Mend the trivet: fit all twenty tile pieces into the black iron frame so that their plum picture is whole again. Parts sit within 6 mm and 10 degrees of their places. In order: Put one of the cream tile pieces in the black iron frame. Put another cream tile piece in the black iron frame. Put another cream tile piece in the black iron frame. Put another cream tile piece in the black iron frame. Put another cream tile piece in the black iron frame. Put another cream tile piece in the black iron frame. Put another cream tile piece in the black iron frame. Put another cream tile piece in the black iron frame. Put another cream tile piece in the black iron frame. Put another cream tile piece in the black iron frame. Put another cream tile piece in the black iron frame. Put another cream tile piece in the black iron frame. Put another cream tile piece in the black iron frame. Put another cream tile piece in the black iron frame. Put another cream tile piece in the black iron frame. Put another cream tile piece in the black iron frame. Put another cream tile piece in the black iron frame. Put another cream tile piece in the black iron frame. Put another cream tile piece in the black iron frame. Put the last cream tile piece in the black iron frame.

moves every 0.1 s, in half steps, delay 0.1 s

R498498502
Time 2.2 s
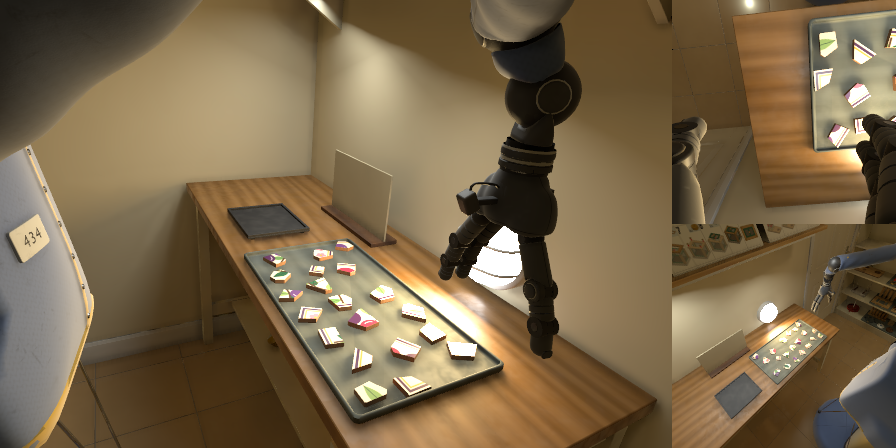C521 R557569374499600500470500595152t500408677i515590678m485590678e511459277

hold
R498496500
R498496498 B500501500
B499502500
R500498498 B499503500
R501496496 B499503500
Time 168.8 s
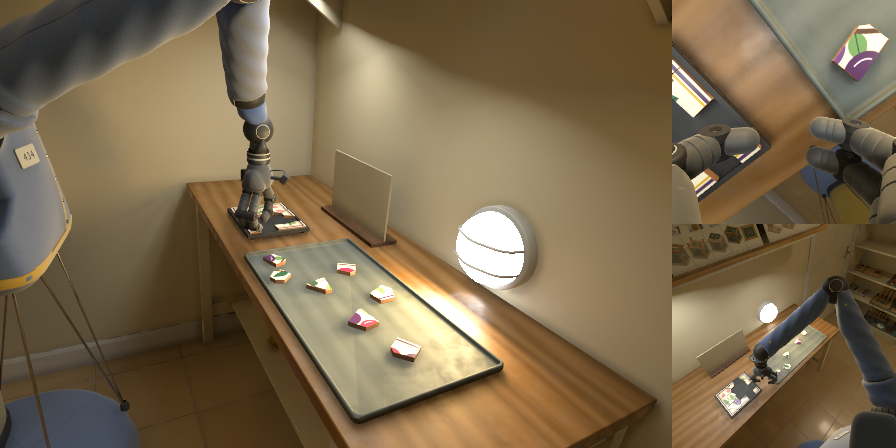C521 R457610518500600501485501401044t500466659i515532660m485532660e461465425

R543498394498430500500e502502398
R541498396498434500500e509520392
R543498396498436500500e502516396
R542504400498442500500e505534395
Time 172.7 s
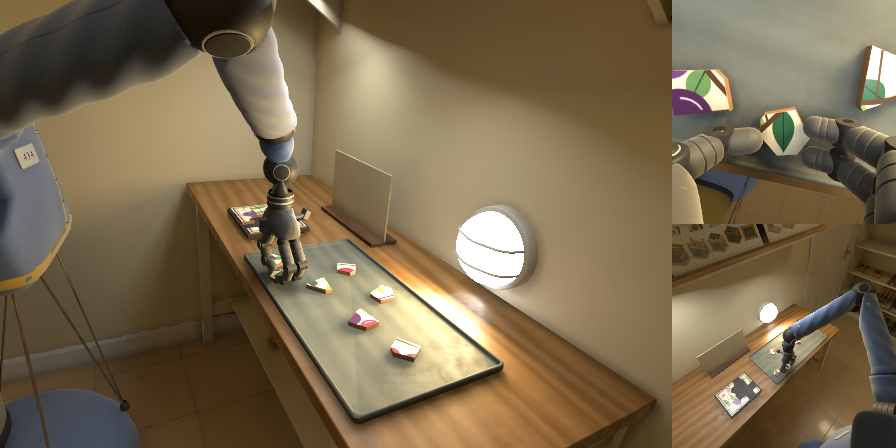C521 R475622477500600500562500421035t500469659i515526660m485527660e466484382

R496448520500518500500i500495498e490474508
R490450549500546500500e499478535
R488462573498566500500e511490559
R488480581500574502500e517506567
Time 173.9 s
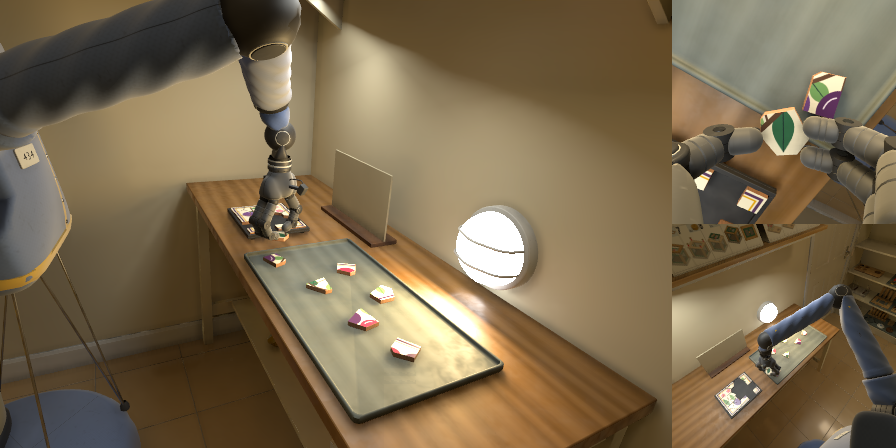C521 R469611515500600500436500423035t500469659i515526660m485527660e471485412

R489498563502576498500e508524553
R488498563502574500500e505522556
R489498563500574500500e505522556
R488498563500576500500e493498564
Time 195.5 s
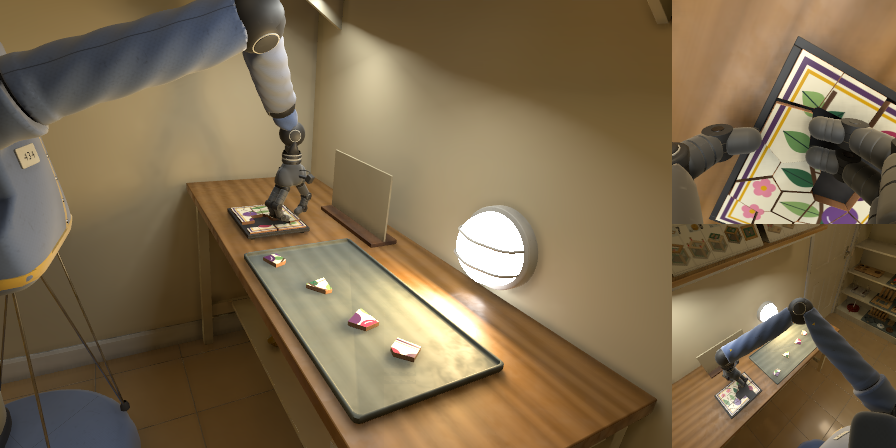C521 R473619568500600500436500423042t500467659i515531661m485532660e460483469

R498476500t500496500i500503500
R497458493500502500500t500498500i500502500m500502500
R496454460
R491462421e510464429
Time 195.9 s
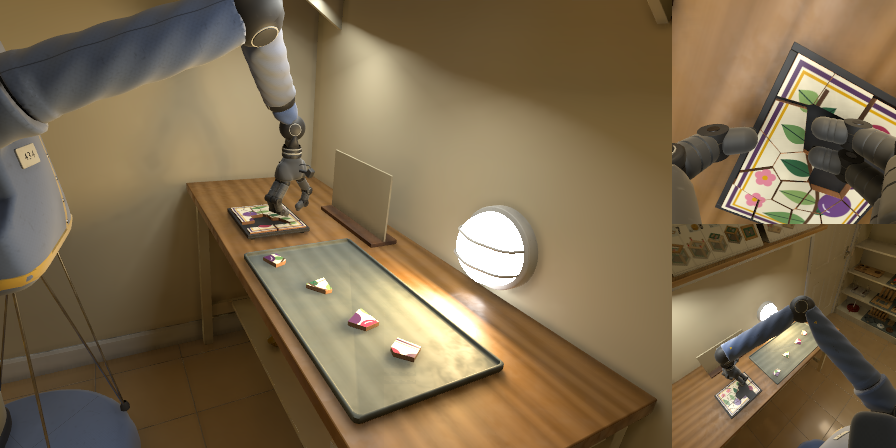C521 R473613567500600501436501423047t500464659i515534660m485535661e459481468

R494476389500502502500
R492490376500504502500
R491498372498504502500
R489498371498504502500e514486389
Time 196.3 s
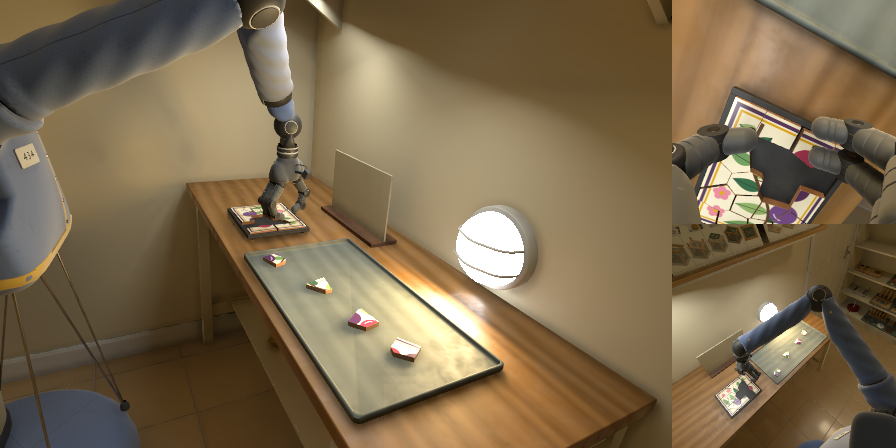C521 R471609540500600501434501425047t500464659i515534660m485535661e464473441

R488498373498504502500e508486387
R490500374498504502500e506492387
R491506380e505500395
R490512394498502500500e502504407
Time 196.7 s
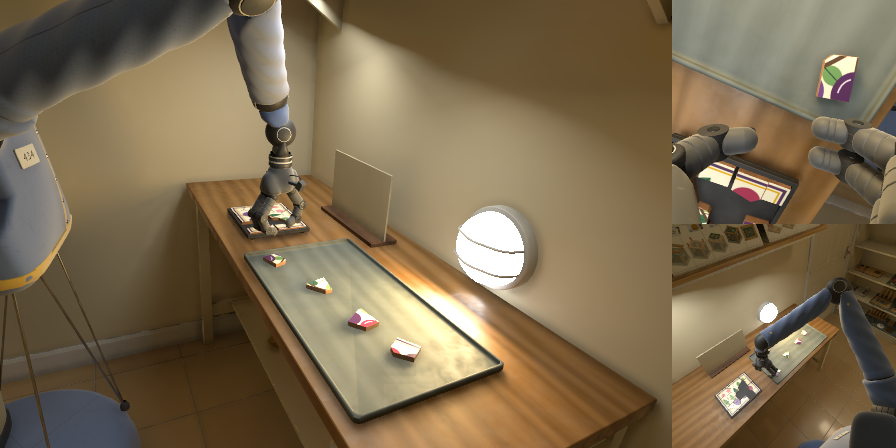C521 R470610513500600501432501426047t500464659i515534660m485535661e465470416

R493522423e504512438
R497526455498502502500e507518467
R497518483
hold
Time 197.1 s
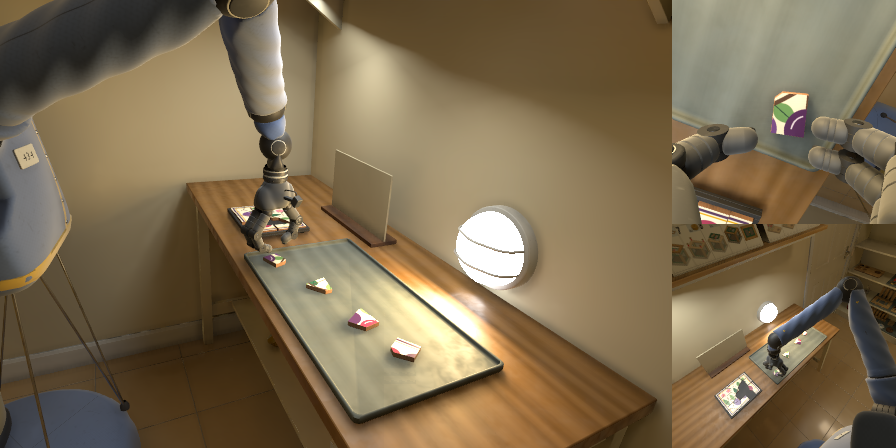C521 R469615501500600500432500427047t500464659i515534660m485535661e465473407

hold
hold
R499508494i500499500
R502520488t500502499i500498499m500498499
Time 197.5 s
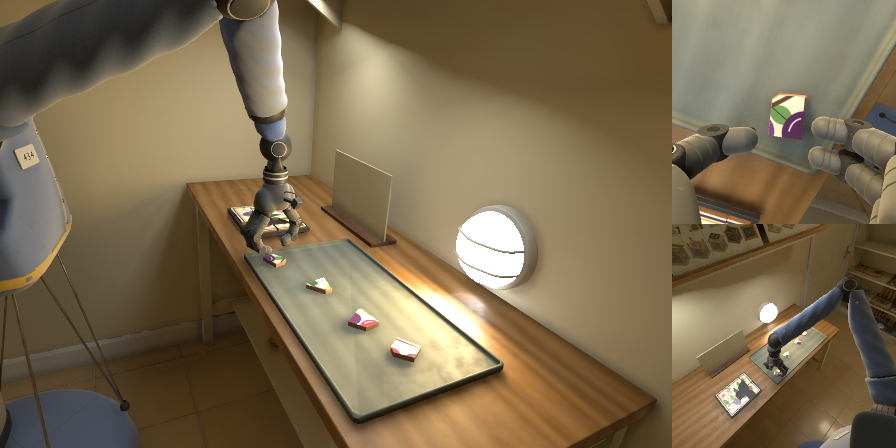C521 R469615501500600500432500427047t500464659i515534660m485535661e465473407

R502526492i500496500m500497500
R498526500t500501500i500499500m500499500
R498518502t500504499i500496499m500496499
R498508502t500502500i500499500m500499500
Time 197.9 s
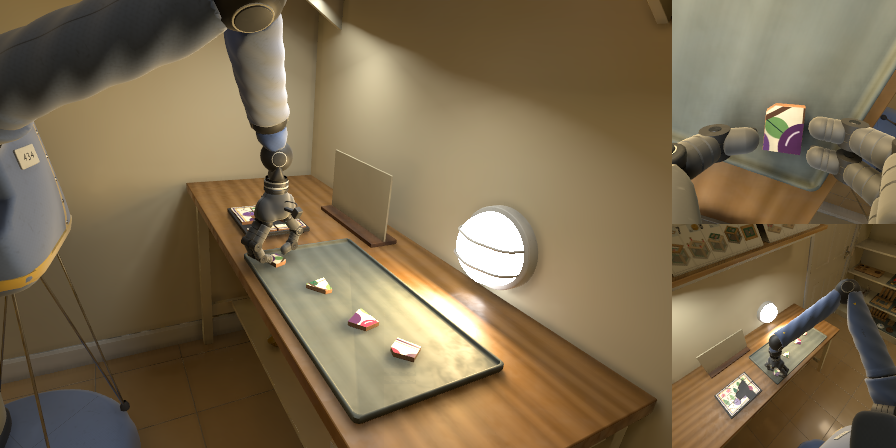C521 R469621499499600500431500427043t500466658i515531660m485532660e467477407

Rt500504499i500498499m500498499
Rt500501500i500500501
R498498502m500499500
hold
Rt500503501i500496500m500497501
R498498502t500504501i500495500m500496501
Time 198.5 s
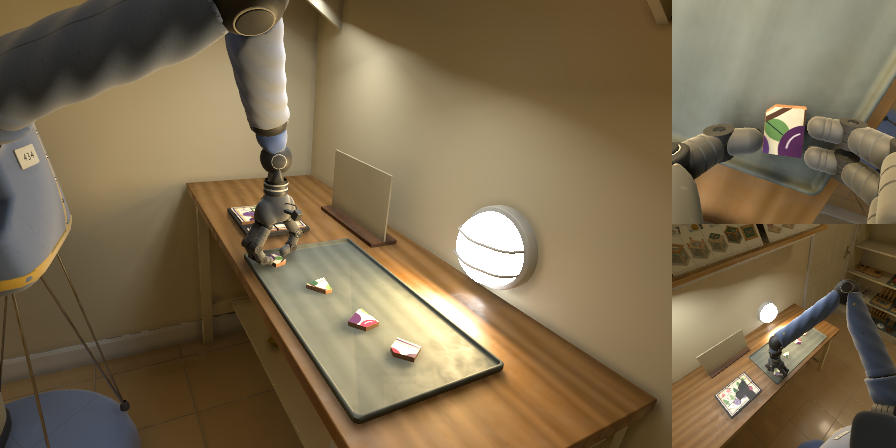C521 R469622499500600500432500427039t500469658i515530660m485530660e468477407

Rt500504500i500495500m500495500
Rt500503500i500495500m500495500
R498498502t500498500i500499500m500495500
Rt500500499i500499499m500499499
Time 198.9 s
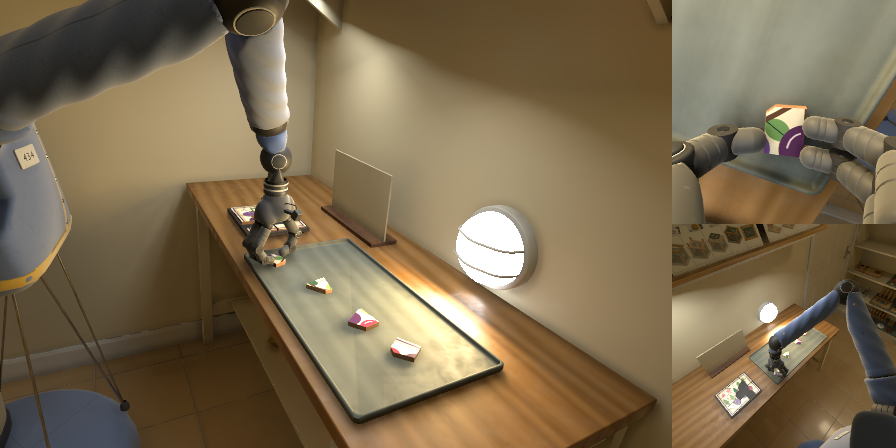C521 R469622500500600500432500427031t500472659i515525661m485526661e468477407

Rt500502498i500498499m500498499
Rt500505497i500496498m500498498
R498496502
R498478502t500506498i500495499m500496499
R497460505500498498500e489476496
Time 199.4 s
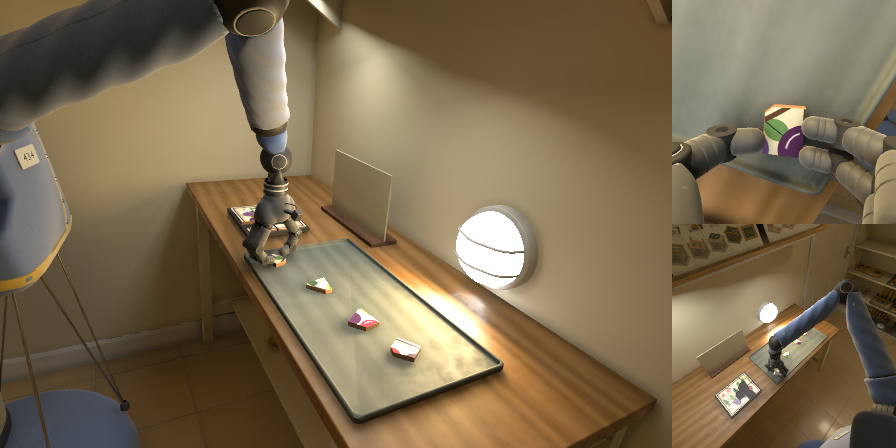C521 R469622500500600500432500427031t500471658i515525660m485525660e468477407

R490448529500484498500i500495498e486466518
R480448559500466500500t500505498e486466548
R472466588500450502500e488474581
R467484606500440500500
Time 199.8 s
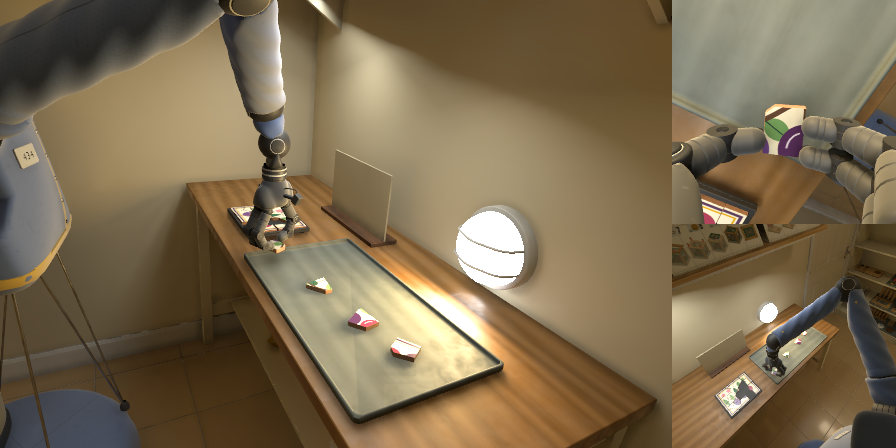C521 R467612508500600500445500417031t500472659i515525661m485525660e464469417

R464492611500434500500
R464496607500432500500
R465498603500432498500e479492606
R465496605500432498500e473490605
